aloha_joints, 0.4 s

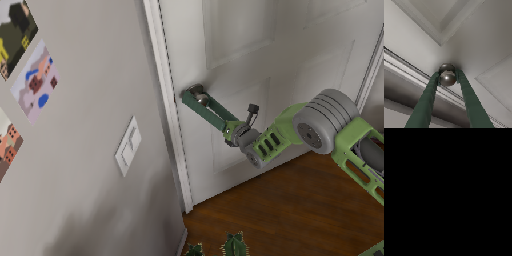R joints 78 78 84 5 -56 38, 237 -864 904, 14 -95 -28, -79 6 -61, 53. Torso joints 109. Camera 628 -14 2297, -20 -47 -86, -87 49 -7
[1.355, 1.355, 1.465, 0.081, -0.969, 0.657, 0.38, 0.109]

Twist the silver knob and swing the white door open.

[1.408, 1.446, 1.404, -0.102, -1.146, 1.211, 0.31, 0.109]
